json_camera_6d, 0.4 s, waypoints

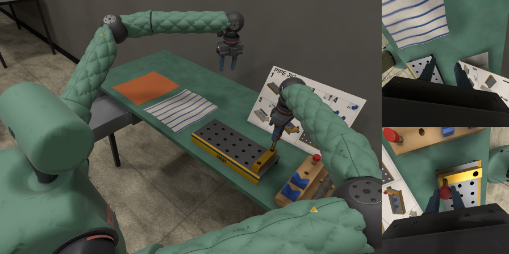R 338 35 975, -3 77 64, -70 44 -57, 27. L 171 -279 1170, -4 76 64, 96 -15 23, 46. Base. Camera 1665, 4 -76 -64
{"right": {"position": [0.338, 0.035, 0.975], "rotation": [0.715, 0.464, -0.522, -0.698, 0.438, -0.566], "gripper": 0.027}, "left": {"position": [0.171, -0.279, 1.170], "rotation": [-0.271, -0.628, 0.729, 0.962, -0.148, 0.229], "gripper": 0.046}, "base": [0.000, 0.000, 0.000]}

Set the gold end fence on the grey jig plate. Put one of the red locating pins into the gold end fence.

{"right": {"position": [0.337, 0.043, 0.982], "rotation": [0.715, 0.469, -0.518, -0.698, 0.440, -0.565], "gripper": 0.000}, "left": {"position": [0.171, -0.279, 1.170], "rotation": [-0.271, -0.628, 0.729, 0.962, -0.148, 0.230], "gripper": 0.046}, "base": [0.000, 0.000, 0.000]}
